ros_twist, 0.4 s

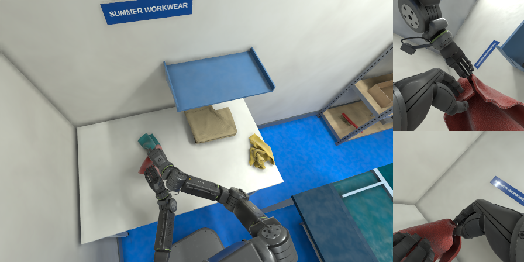R 601 13 302, 60 13 -79, 77 16 61, 3, tips 9 34 105, 18 48 107, 3 51 108, -11 40 102, -23 42 92. L 561 31 239, 100 6 -4, -4 0 -100, 19, tips 13 -22 105, 18 -54 105, 3 -53 105, -10 -54 102, -24 -58 92. Base. Camera 219 26 1214, 39 -26 -88, -46 -89 6

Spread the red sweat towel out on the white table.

right_twist: {linear: {x: 0.000, y: 0.000, z: 0.000}, angular: {x: 0.00, y: 0.00, z: 0.00}}
right_gripper: {position: 0.000}
right_thumb: {thumb_x: 0.000, thumb_y: 0.000, thumb_z: 0.000}
right_index: {index_x: 0.000, index_y: 0.000, index_z: 0.000}
right_middle: {middle_x: 0.000, middle_y: 0.000, middle_z: 0.000}
right_ring: {ring_x: 0.000, ring_y: 0.000, ring_z: 0.000}
right_little: {little_x: 0.000, little_y: 0.000, little_z: 0.000}
left_twist: {linear: {x: 0.000, y: 0.000, z: 0.000}, angular: {x: 0.00, y: 0.00, z: 0.00}}
left_gripper: {position: 0.003}
left_thumb: {thumb_x: -0.001, thumb_y: -0.015, thumb_z: 0.000}
left_index: {index_x: 0.000, index_y: 0.018, index_z: 0.000}
left_middle: {middle_x: 0.000, middle_y: 0.015, middle_z: 0.000}
left_ring: {ring_x: 0.000, ring_y: 0.017, ring_z: 0.000}
left_little: {little_x: 0.000, little_y: 0.020, little_z: 0.000}
cmd_vel: {linear: {x: 0.000, y: 0.000}, angular: {z: 0.000}}
